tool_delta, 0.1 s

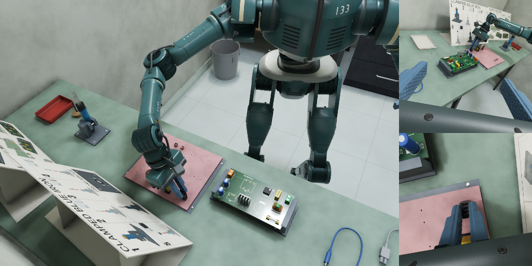R -114 736 439, 30 94 -18, -52 0 -85, 12. L 457 523 465, -95 24 -18, -20 -10 97, 110. Base. Camera 1562, -6 74 67, 100 8 0

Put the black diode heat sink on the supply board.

R502500495500500500488 B500500500
